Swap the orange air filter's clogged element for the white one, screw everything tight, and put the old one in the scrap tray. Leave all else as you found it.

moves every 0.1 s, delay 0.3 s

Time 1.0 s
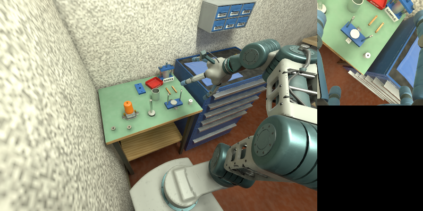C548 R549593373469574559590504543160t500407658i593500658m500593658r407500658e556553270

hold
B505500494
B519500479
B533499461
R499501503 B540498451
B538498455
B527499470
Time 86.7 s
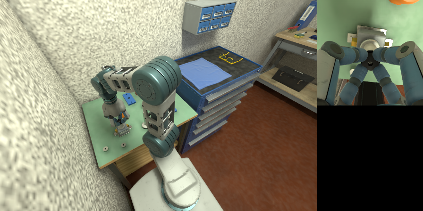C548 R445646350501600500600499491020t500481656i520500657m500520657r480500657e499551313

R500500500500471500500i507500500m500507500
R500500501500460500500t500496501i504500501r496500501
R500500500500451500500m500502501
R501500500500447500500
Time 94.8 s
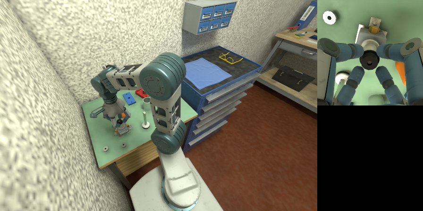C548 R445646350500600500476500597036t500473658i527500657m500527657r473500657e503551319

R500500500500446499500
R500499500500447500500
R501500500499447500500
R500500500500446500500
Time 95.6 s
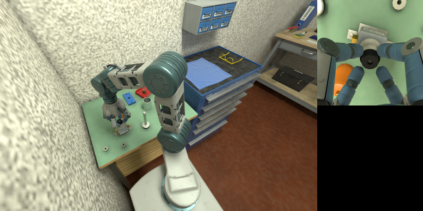C548 R445646350500600500403500474036t500472658i528500657m500528658r473500657e505552321

R500500500500446500500
R500500500500447500500
R500500500500451500500t500512500i489500500m500488500r512500500
R500500500500459500500
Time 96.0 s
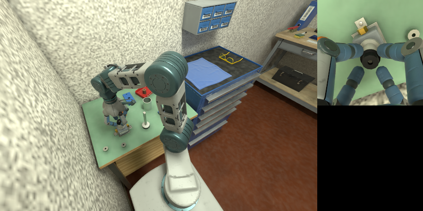C548 R446646350500600500451500413036t500472658i528500657m500528658r473500657e505552322

R500500500500473500500t500509500i488500500m500489500
R500500500500488501500t500502499i499500500m500498499r502500499
Rt500511494i486500493m500485492r514500492
Rt500519489i475500484m500473483r526500484
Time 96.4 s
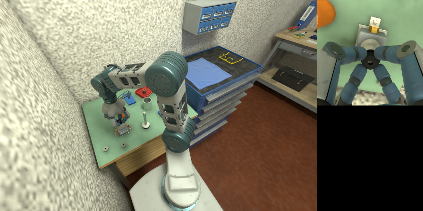C548 R446646351500600500508500400022t500480659i521500658m500521659r480500659e506553323

Rt500523486i468500479m500467478r532500479
Rt500524485i466500477m500465476r534500477
Rm500464475r534500476
Rt500524486i466500477
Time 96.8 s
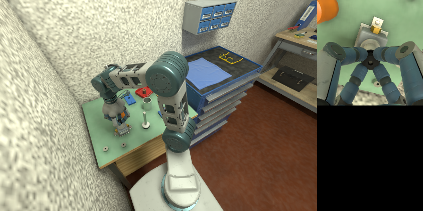C548 R446646350500600500511500401019t500482657i520500657m500519658r482500657e506553323

hold
R500500500
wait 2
R500500500501513500500
R500500500501528500500
R500500500500542500500
R500500500500550500500
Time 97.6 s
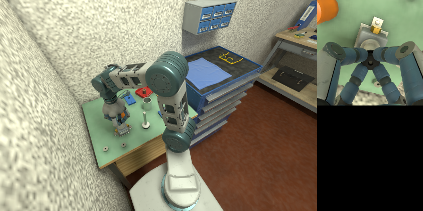C548 R446646350500600500508500400018t500482657i519500657m500519657r482500657e506553323

R500500500500553500500e500500501
R499500500500554500500
R499500500500555500500
R499500500500555500500
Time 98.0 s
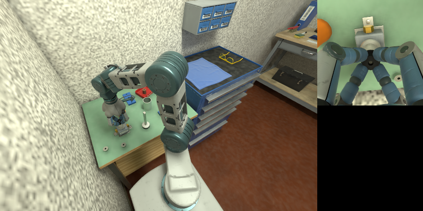C548 R446646351500600500447500415018t500482657i519500657m500519657r482500657e506552322

R499500500500555500500
R499500500500554500500
R499500500500554500500
R499500500500555500500
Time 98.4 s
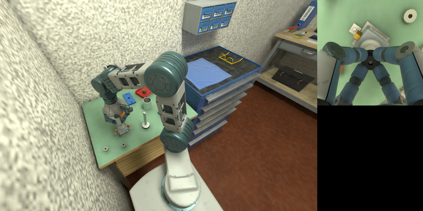C548 R446647351500600500402500480018t500482657i519500657m500519657r482500657e505552322

R499500500500555500500
R499500500500554500500
R499500500500554500500
R499500500500555500500
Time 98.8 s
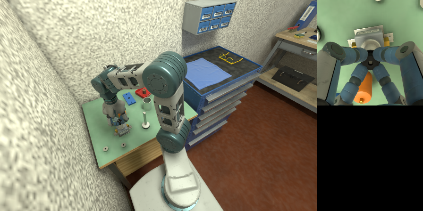C548 R446647350500600500418500557018t500482657i519500657m500519657r482500657e504552320

R499500500500555500500e499500498
R499500501501555500500
R499500501501554500500
R499500501500555500500
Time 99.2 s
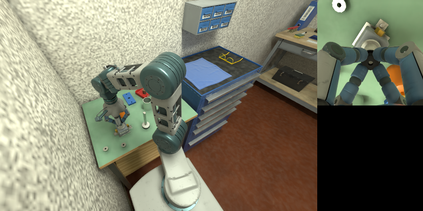C548 R446647350500600500484500599018t500482657i519500657m500519657r482500657e503551319

R499500501500555501500
R499500501500554501500
R499500501500554500500
R499500501500553500500
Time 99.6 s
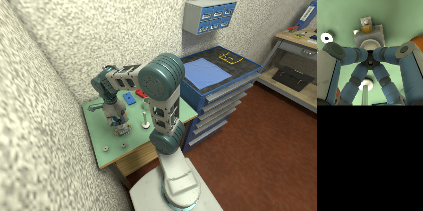C548 R446647350500600500561500580018t500482657i519500657m500519657r482500657e501551317

R499500501501546500500e498500496
R500500501501536500500t500518490i473500483m500472482r526500484
R500500501500519500500t500506497i490500495m500490495r509500495
R500500501500505500500t500499500i501500500m500501500r499500500
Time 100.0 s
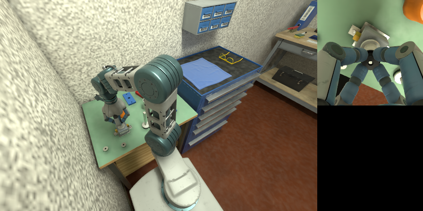C548 R446647350500600500599500514018t500482657i519500657m500519657r482500657e500551314

R500500501500497500500t500497500i503500500m500503500r497500500
R500500500500492500500t500495500i505500500m500505500r496500500
R500500500500482500500t500492500i508500500m500508500r492500500
R500500500500472500500r492500500
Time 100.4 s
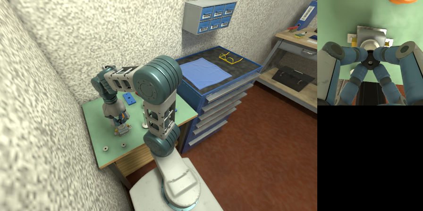C548 R446646350500600500600500491022t500480657i521500657m500521658r480500657e500551314

R500500500500460500500t500496500i504500500m500504500r495500500
R500500500500451500500i501500500
R500500500500448500500m500499500
R500500500499447500500
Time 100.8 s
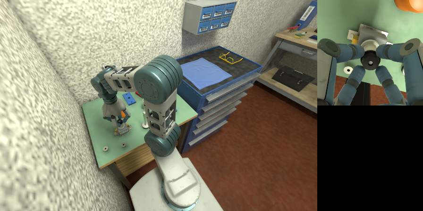C548 R446646350500600500597500522037t500472657i528500657m500528658r472500657e500551315

R500500500499447500500
R500500501500447500500
R500500500500446500500
R500500500500446500500
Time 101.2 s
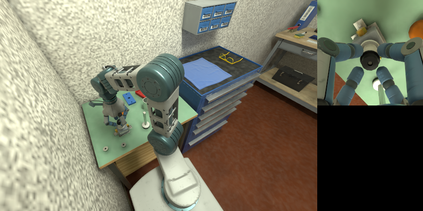C548 R445646350500600500554500584037t500472657i528500657m500528658r472500657e502551317

R500500500500447500500
R500500500500447500500
R501500500499447500500
R501500500499447500500
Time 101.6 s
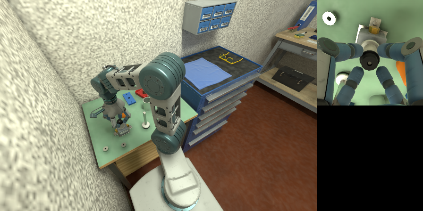C548 R445647350500600500478500597037t500472657i528500657m500528658r472500657e503551319

R500500500500447500500
R500500500500447500500
R500500500500447500500
R500500500500447500500
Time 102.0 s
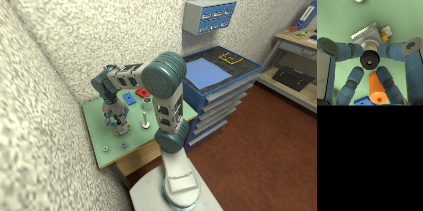C548 R446647350500600500415500553037t500472657i528500657m500528658r472500657e504552320

R500499500500447500500
R500500500500447500500
R500500500500447500500
R500500500500447500500
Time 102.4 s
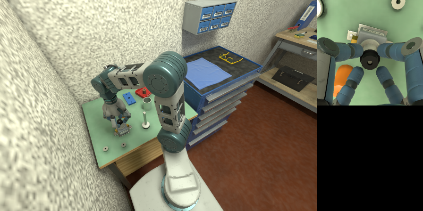C548 R445647350500600500403500477037t500472657i528500657m500528658r472500657e505552322

R500500500500447500500
R500500500500448500500t500505500i494500500m500493500r506500500
R500500500500455500500t500512500i488500500m500487500r512500500
R500500500500465501500i488500500r512500500
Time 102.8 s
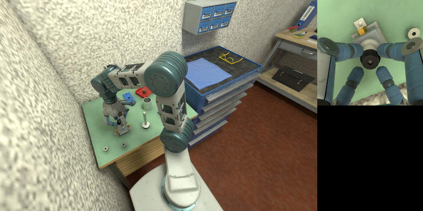C548 R446647350500600500448500415037t500472657i528500657m500528658r472500657e505553323

R500500500500481501500t500505500i495500500m500494499r505500500
R500500500t500502499i497500499m500496498
Rt500511494i484500491m500482490r515500492
R500501500501500500500t500519489i472500483m500470482r527500484
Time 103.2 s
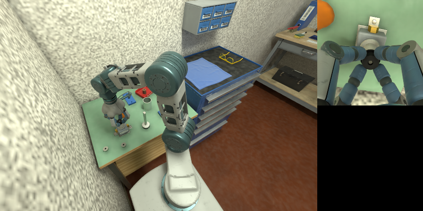C548 R446646350500600500505500400022t500480659i521500659m500521659r480500658e506553323

R500500500t500525485i464500475m500462474r535500476
R500499500500500500500
hold
hold
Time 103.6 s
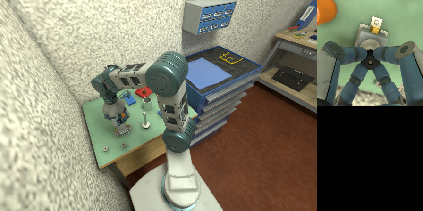C548 R446647350500600500507500400019t500481657i520500657m500519658r481500657e506553323

R500499500500513500500
R500499500500527500500
R500499500500539500500
R500499500500546500500
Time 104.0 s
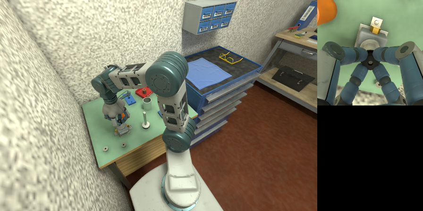C548 R446647350500600500505500400019t500481657i519500657m500519658r482500657e506553323

R500499500500550500500e500500501
R500499500501551500500
R500499500500552500500
R500499500500552500500
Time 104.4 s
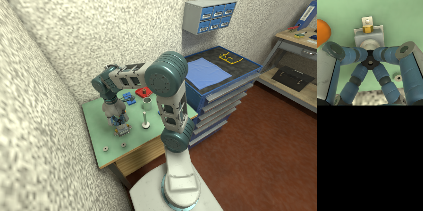C548 R446647350500600500447500415019t500481657i519500657m500519658r482500657e506552322

R500499500500551500500
R499499500500551500500
R499499500500551500500
R499499500500551500500
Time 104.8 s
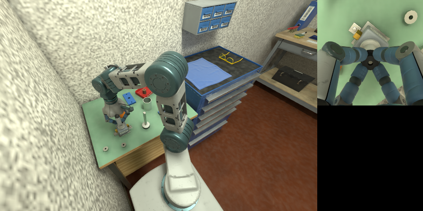C548 R446647350500600500403500475019t500481657i519500657m500519658r482500657e505552322

R499499500500552500500
R499499500500552500500
R499499500500551500500
R499499500500551500500
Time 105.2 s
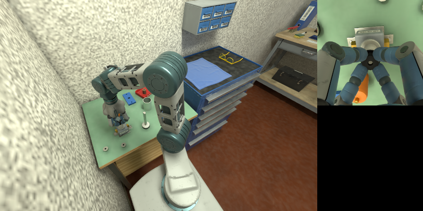C548 R446647350500600500413500548019t500481657i519500657m500519658r482500657e504552320

R499499500500551500500e499500499
R499499500500551500500
R499499500500551501500
R499499500500550501500
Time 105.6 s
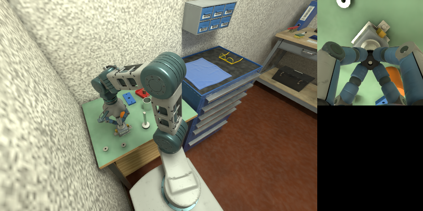C548 R446647350500600500470500596018t500481657i519500657m500519658r482500657e503551319

R499499500500543500500
R499499501500535500500
R499499501500530500500
R499499501500529501500
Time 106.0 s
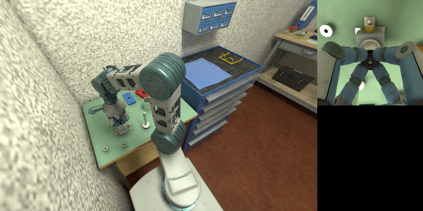C548 R446647350500600500542500591018t500481657i519500657m500519658r482500657e502551317

R499499501500528501500
R499499501500528500500
R499499501500526500500
R499499501500524500500
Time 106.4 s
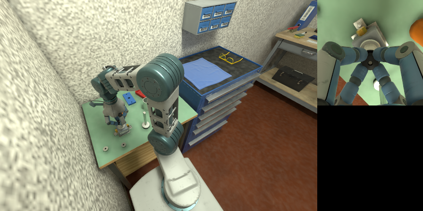C548 R446647350500600500578500563018t500481657i519500657m500519658r482500657e501551316

R499499501500522501500
R499499501500520500500
R499499501501517500500e501500500
R499499501501514500500
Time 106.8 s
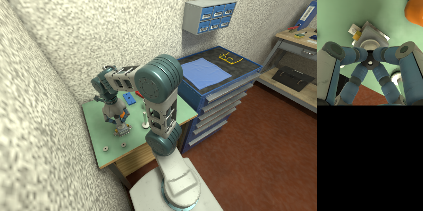C548 R446647350500600500595500530018t500481657i519500657m500519658r482500657e500551315

R499499501500508501500
hold
hold
Rt500518490i473500484m500471482r527500483
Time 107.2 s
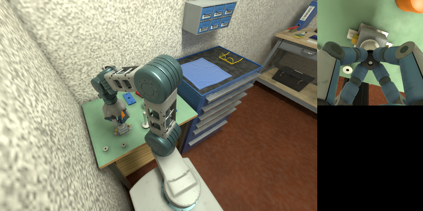C548 R446647350501600500600499507018t500481657i519500657m500519658r482500657e500551315

Rt500506497i490500495m500489495r510500495
Rt500499500i501500500m500501500r499500500
Rt500497500i503500500m500503500r497500500
Rt500495500i505500500m500505500r495500500
Rt500493500i507500500m500507499r493500500
Rt500495500i505500500m500507499
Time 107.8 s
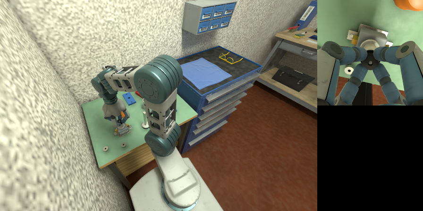C548 R446647350500600500600500506023t500479657i521500657m500521658r479500658e500551315

Rm500504499r496500500
R501499500500498500500t500494500i505500500m500506500r494500500
R501490501500489500500t500483500i517500500m500516500r483500500
R500482502500478500500
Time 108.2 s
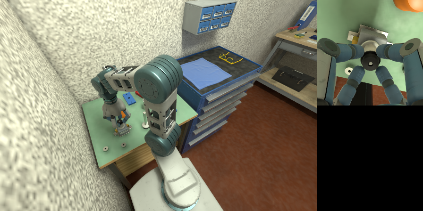C548 R445647351500600500600500506036t500473657i527500657m500528657r473500658e500551315

R499480507500467500500
R497482512500459500500
R496487516500456500500
R497491518500456500500
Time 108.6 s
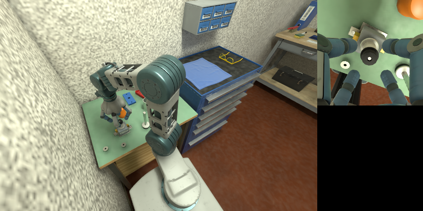C548 R445641352500600500593500536066t500457657i542500657m500542658r458500658e502551315

R496494519500456500500
R496496520500456500500
R495498521500456500500
R496500522500456500500
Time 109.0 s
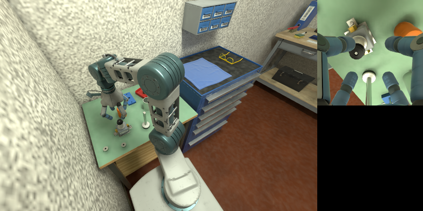C548 R444636359500600500552500585069t500456657i544500657m500544658r456500658e501551320

R496501522501455500500
R496502522501455500500
R495503521500456500500
R495506521500457500500
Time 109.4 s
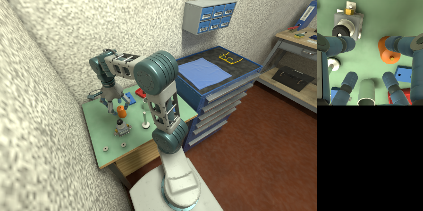C548 R442636368500600500489500599069t500456657i544500657m500544658r456500658e498553326

R496510519501458500500
R497513516501462500500
R498514510500473500500
R499514505500484501500
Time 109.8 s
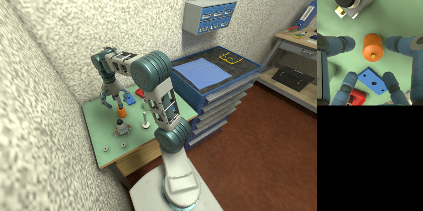C548 R440638377500600500431500573069t500456657i544500657m500544658r456500658e494557333

R500509501501492501500
hold
hold
hold
